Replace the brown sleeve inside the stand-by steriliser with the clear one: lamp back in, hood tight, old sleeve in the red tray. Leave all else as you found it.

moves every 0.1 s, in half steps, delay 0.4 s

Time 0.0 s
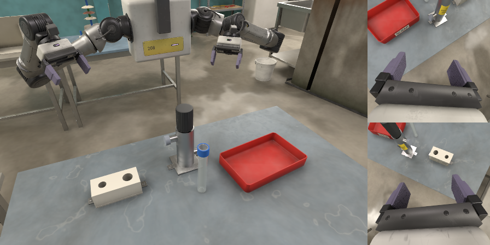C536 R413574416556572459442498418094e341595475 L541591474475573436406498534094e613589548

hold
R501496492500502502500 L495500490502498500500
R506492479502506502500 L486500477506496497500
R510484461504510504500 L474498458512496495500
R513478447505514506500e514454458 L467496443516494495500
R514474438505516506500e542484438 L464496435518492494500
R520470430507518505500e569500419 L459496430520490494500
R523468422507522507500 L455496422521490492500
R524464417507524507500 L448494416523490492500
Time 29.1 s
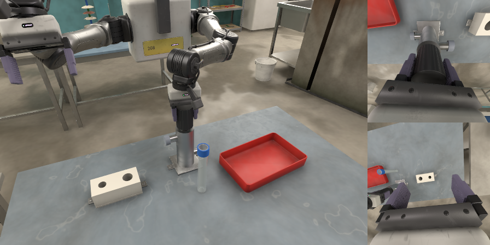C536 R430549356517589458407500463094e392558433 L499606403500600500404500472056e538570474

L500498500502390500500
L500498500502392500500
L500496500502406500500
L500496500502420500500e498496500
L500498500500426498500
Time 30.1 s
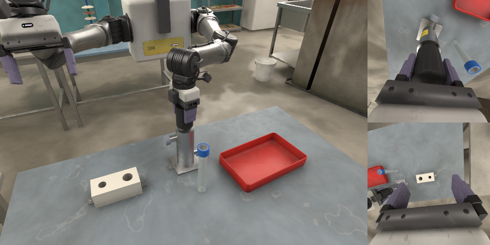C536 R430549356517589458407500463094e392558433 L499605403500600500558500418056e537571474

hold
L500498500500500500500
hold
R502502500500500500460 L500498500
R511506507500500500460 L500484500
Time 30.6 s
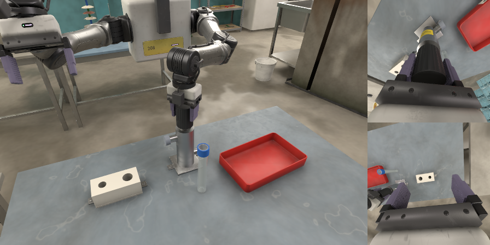C536 R430549356517589458407500463094e392558433 L499605403500600500588500453056e537572474

R526514518500498500460 L500466500
R545526532502496500500 L500446500
R564538542504494502461 L500434500
R573544547504492502500e504528500 L500428500
R575544549504492502500e500522500 L504434502500502500500e496456502
R575546551504492502500 L516454521500512500500e537466507
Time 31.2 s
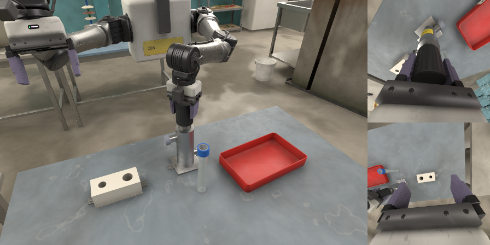C536 R432551358517589458407500462085e391560433 L499601403500600500588500453056e536570474

R577546551504494500500e514518497 L534478539500524500500e580484517
R579546551504494500500e510510497 L547502554500532500500e600490521
R577544551502492502500 L548522560500534500500e605498530
R573544551504492502500 L546540562502536500500e595518531
R573544551504492502500 L546554562502536502500e588536534
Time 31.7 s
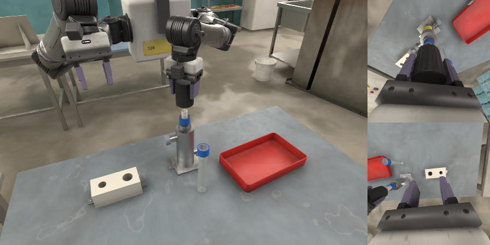C536 R451562371518591462410499456046e393567433 L500584405500600500586500449056e538559475

R575544549504492502500 L543570556502532502500e577546533
R577546549504494502500 L539584551502528500500e561552530
R575542549502494500500 L532588541500526500500e553554533
R573546549502492502500 L530594537500522500500e545556532
R567540546502492502500 L528592538500520500500e541548532
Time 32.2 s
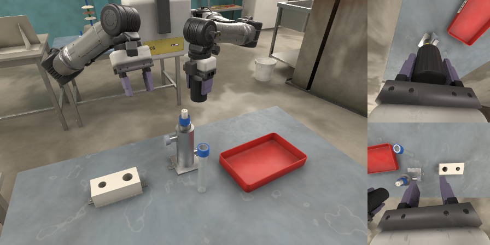C536 R472575385519592466413500450046e399573431 L513591420500600500566500425056e564562482

R558534539502494502500 L530590537500522500500
R541522526 L529588535500522500500
R526514516502498500500 L525590532500520500500
R511508507 L518584524500514500500
L512574517500510500500e508546521
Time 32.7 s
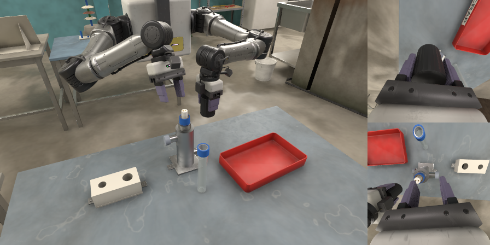C536 R493587399520593469417500444046e412579431 L522616432500600500546500411056e578576491

L507552509e501536514
L502532504
R500500500 L500514498
L500504498
hold
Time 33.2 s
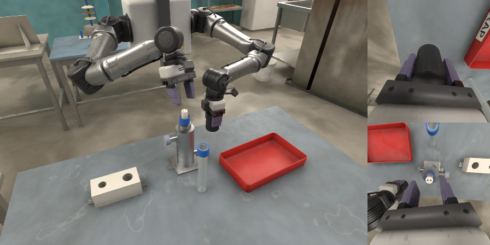C536 R499591403520593471418500443046e416581431 L528639440500600500531500405056e584589499

hold
R502510498500500500490 L500508500
R504520496 L500518500
R504530496 L500524500
R505534493 L500524500
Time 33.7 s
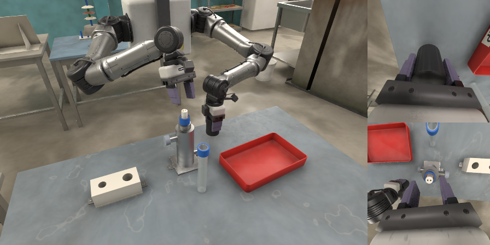C536 R499591403520593471418500443046e416581431 L529644440500600500531500405056e584592500

R505536491 L500522500
R505534493 L500520500
R506528495
R504520496 L500502500
R502510498
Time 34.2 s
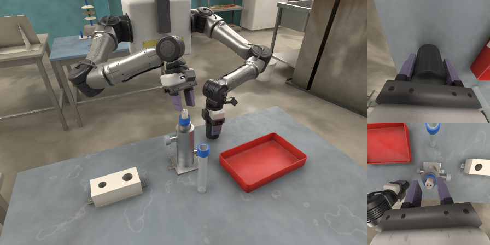C536 R500598402520593471418500443036e416583431 L529649440500600500531500405056e584594501

hold
R500500500
R500500500500500500464
hold
hold
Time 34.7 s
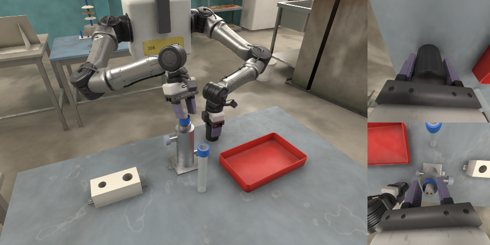C536 R501603401520593471418500443036e416587432 L529651440500600500531500405056e583596501

hold
hold
hold
hold
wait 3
R500482500 L500500500500500500514
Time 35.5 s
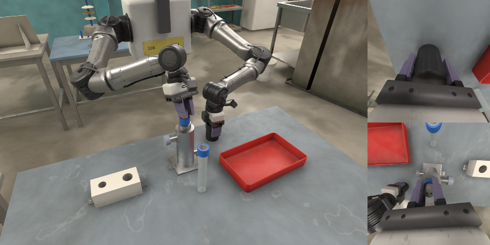C536 R501603401520593471418500443019e416587432 L529651440500600500531500405056e583596501

R500462500
R500444498
R500432498
R500426500
R500424500 L500498500500500500515
R500426500e506442495 L500484500
R500426500e499426494 L500466500
